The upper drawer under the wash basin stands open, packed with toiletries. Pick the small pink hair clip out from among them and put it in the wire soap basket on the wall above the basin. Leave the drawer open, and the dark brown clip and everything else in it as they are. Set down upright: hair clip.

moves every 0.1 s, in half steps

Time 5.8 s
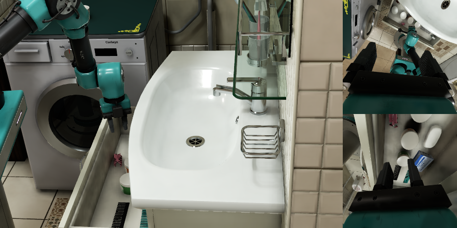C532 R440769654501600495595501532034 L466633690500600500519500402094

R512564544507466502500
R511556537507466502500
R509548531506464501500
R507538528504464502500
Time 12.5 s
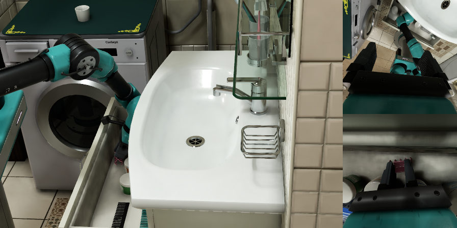C532 R435803666450586494492502600021 L466633690500600500519500402094

R506468501494496492500
R504468499495494494500
R499474498495494497500
R499476498495496497500
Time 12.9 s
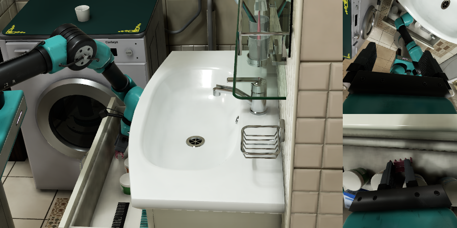C532 R436797666454588488489507599021 L466633690500600500519500402094

R498484497
R498488497499498498500
R499494498
hold
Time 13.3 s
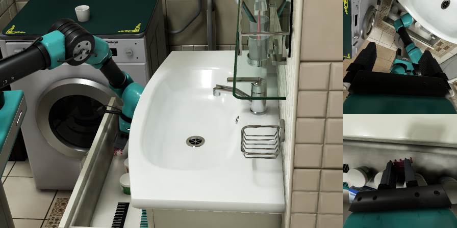C532 R435794666456589486487509599021 L466633690500600500519500402094

R500500500
hold
R501498502
R510492515500506490500
R519486531498512478500
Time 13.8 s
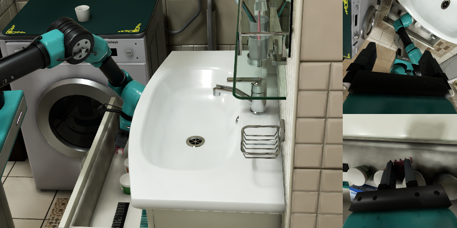C532 R437793668460591487491510599021 L466633690500600500519500402094

R522478541498516471500
R522472547498520468500
R520466551500522467500
R514466550499522470500
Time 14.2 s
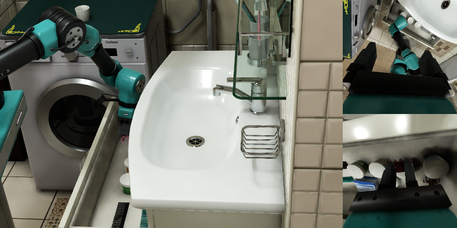C532 R441786678480598490508512599021 L466633690500600500519500402094

R511462553499524470500
R507458551500528472500
R500454548502528473500
R498450545503530475500
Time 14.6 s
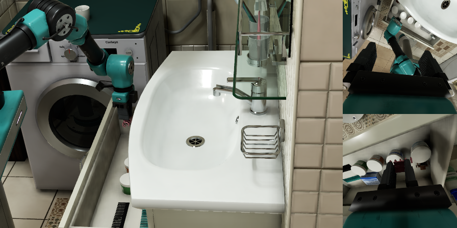C532 R442777689500600493530507595021 L466633690500600500519500402094

R494446538504532479500
R494442528506534482500
R495438517509534485506
R495434504508536491500
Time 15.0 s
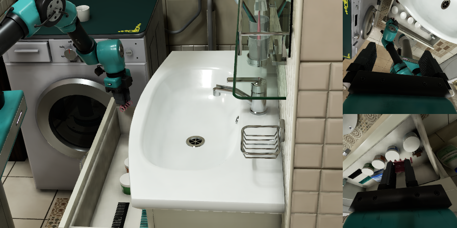C532 R441764695511599496554497584021 L466633690500600500519500402094

R498432491508538494500
R502430480508538497500
R507428467508538501500
R510430459510538503500
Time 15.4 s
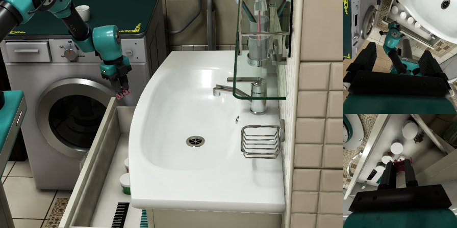C532 R442748689512599499576491565021 L466633690500600500519500402094

R516432452510536503500
R519432447510536503500
R523432446510538503500
R525432445510538503500
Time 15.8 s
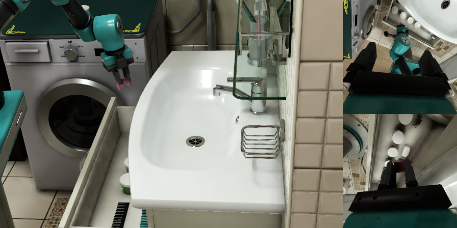C532 R446733678511599504591488540021 L466633690500600500519500402094

R529436444510536503500
R531436442510536500500
R535440441512536498500
R540442441512536498500
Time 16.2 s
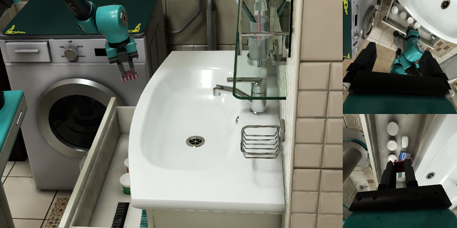C532 R453719665513599509598486512021 L466633690500600500519500402094

R541448439512536498500
R543448438512538498500
R546454438512538498500
R547456434510536497500
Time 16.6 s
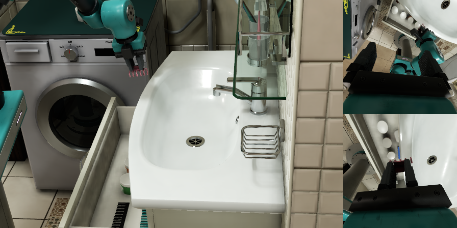C532 R463709651518597514597485483021 L466633690500600500519500402094

R549460433510536497500
R551464432510536500500
R552468433509538498500
R553470432510538497500
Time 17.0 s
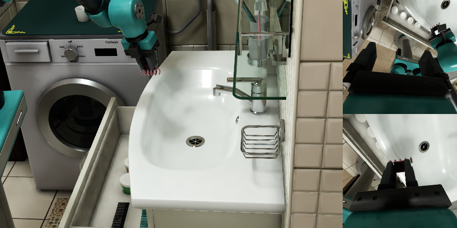C532 R474701636524596515588486455021 L466633690500600500519500402094

R554472429510538497500
R554472429509536498500
R554472429508536497500
R554476429509538495500
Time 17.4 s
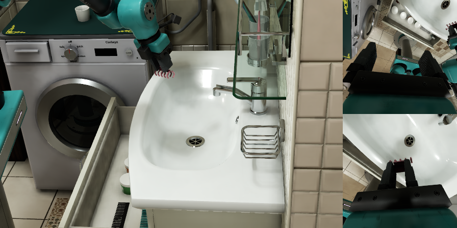C532 R486695621530594515572488432021 L466633690500600500519500402094

R554474429509538495500
R554474429509538495500
R551476432509536495500
R552476431509536495500
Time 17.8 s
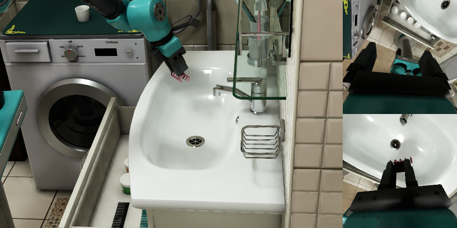C532 R497689605537592512549492413021 L466633690500600500519500402094

R552474431509536495500
R551474429509538495500
R551474429509538495500
R549476433509536495500
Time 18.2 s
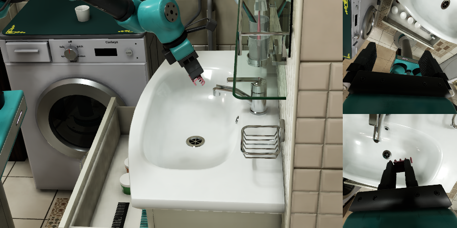C532 R509684590542590507522497403021 L466633690500600500519500402094

R541480445506530495500
R529486459505522496500
R517492476503512498500
hold
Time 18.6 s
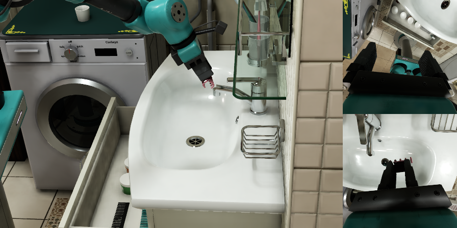C532 R514681582545589504509500400021 L466633690500600500519500402094

hold
hold
R506508482499504496500
R513516462500506490500
R518524439500508487500
